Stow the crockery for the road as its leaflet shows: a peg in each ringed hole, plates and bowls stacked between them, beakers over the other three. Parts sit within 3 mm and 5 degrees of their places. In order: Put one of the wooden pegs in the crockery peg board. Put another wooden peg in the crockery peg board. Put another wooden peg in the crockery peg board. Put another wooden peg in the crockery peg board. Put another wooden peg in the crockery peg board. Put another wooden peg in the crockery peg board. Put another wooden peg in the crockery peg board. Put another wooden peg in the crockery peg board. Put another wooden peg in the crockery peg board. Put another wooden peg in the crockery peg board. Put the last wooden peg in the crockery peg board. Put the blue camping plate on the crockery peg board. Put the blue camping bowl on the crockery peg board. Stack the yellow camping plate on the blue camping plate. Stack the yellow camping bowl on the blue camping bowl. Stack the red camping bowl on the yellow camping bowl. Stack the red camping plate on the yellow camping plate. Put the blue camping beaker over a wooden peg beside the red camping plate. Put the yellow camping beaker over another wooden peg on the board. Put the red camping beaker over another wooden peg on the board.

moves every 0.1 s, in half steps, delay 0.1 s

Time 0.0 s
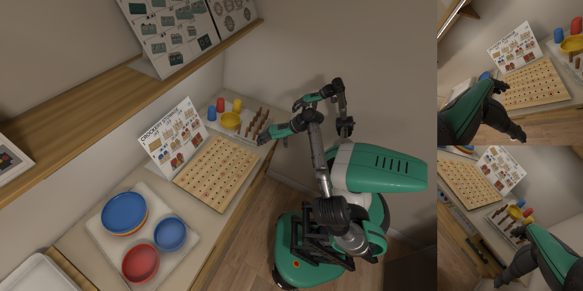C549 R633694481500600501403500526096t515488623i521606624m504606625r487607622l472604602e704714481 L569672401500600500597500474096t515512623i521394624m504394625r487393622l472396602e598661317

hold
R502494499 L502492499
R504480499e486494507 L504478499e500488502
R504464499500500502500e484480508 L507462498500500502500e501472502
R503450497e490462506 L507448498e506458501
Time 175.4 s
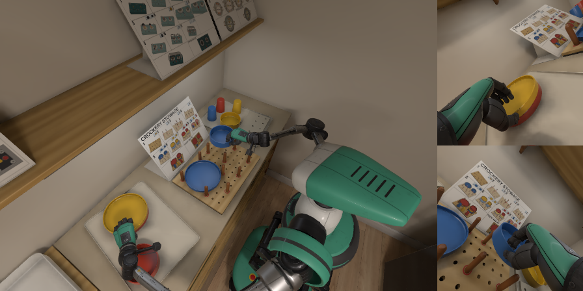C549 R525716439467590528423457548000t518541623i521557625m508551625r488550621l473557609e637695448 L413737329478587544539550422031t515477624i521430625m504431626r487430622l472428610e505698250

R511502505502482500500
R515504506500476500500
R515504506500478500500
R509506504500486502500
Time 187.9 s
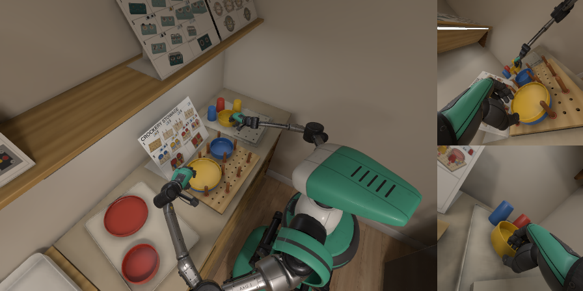C549 R535745510475591534446458573013t515532624i521563625m504558625r488560621l473561609e639701447 L477704370513593536470538412031t515476625i521430625m504430625r488430621l473428609e499687261

Rm500495500r500496500
R500492500t499504500i500496500m500495500r500496500
R500482498t499504500i500496500r500496500
R500470498t500504500i500496500m500500499r500496500
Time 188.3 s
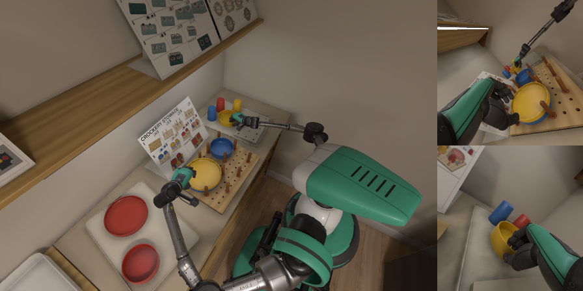C549 R535745510475591534446458573005t515536624i521559625m504553626r488555621l473561610e639701447 L477704370513593536470538412031t515476625i521430625m504430625r488430621l473428609e499687261

R500464500t500499500i500495500m500501499
R500472500t501514495i500494498m501495498r500498499l500499500
Rt503529487i499486494m501491497r500496498l500498499
Rt505540479i499481491m501488495r501495498l500497499
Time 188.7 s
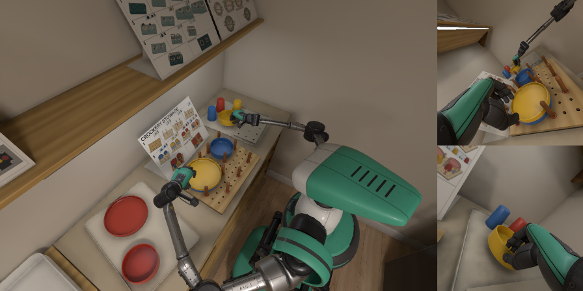C549 R535739510475591534446458573004t515535625i521556626m504552625r488552622l473561610e640699447 L477704370513593536470538412031t515476625i521430625m504430625r488430621l473428609e499687261

Rt504537480i499481491
R500498500502500500500t505535481i498481491m501488494r501494497
Rt503536480i494481490m501488493
Rt501536480r501492496
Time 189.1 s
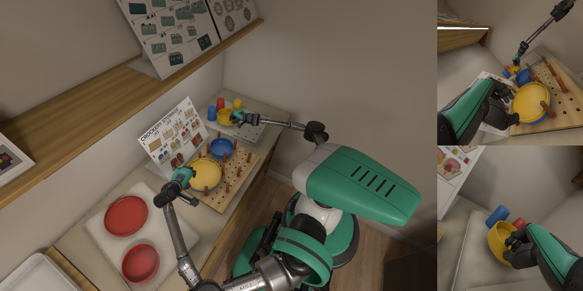C549 R535739511475591534446458573000t518538624i527554625m505550626r488553622l473559609e640699447 L477704370513593536470538412031t515476625i521430625m504430625r488430621l473428609e499687261

Rt499537480
Rt499536480r501495498
Rt498536480i496480490
hold
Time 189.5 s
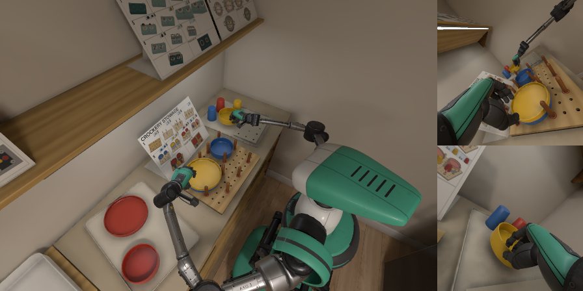C549 R535739510475591534446458573000t518539624i523556625m502549625r488550621l473559609e640699447 L477704370513593536470538412031t515476625i521430625m504430625r488430621l473428609e499687261

hold
hold
hold
R501460488 L488506466500490500500
R497420477 L474514430502482500500
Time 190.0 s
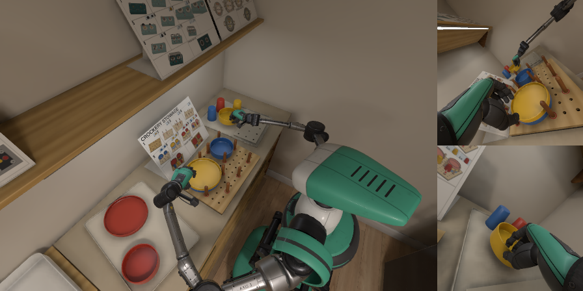C549 R535739510475591534446458573000t517539624i523556625m502549625r488551621l473559609e640699447 L477704370513593536470538412031t515476625i521430625m504430625r488430621l473428609e499687261

R495398460502498500500e512468503 L463524405502478500500
R493404443502496500500 L461530398502476500500
R494426424500490500500 L461534398502474500500
R491450409500484500500 L460536400500474500500
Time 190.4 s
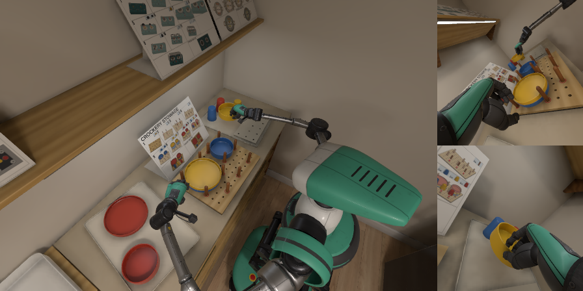C549 R534722503474590534446457572000t517539624i523556625m502549625r488551621l473559609e642694448 L470709353507592538484539409031t515476625i521430625m504430625r488430621l473428609e506687245

R489470399500480498500 L460534400500474500500
R487478392499478498500 L460534400500476500500
R487482390498476500500 L460534400502476500500
R487484390500476500500 L460536400502474500500
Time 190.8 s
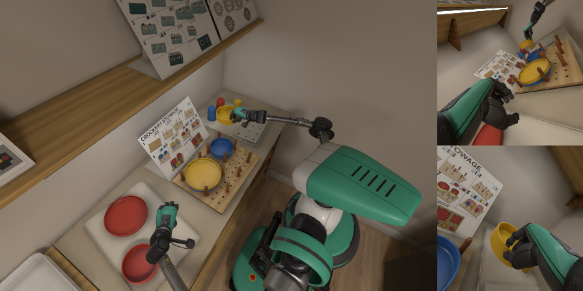C549 R532714482471591530436458565000t517539624i523556625m502549625r488551621l473559609e646692447 L461716332499592540501540408031t515476625i521430625m504430625r488430621l473428609e518686231

R487486390498476500500 L461536398500474500500
R487484392498476500500e498494501 L460536400500474500500
R487482392500476500500e489494503 L460534400500474500500e535494473
R486488394500478500500e483498504 L460536400500476500500
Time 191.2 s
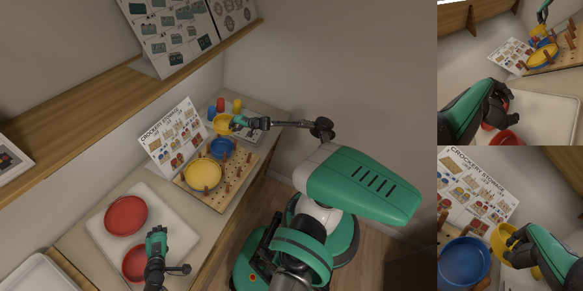C549 R529711459466591524426458553000t517539624i523556625m502549625r488551621l473559609e647691447 L453724311491591540518541411031t515476625i521430625m504430625r488430621l473428609e527682223

R489512417499484498500 L460536400502476500500
R494530447498492500500 L461536404502474500500
R498530475500496500500 L468538420500478500500
L477536441498486500500
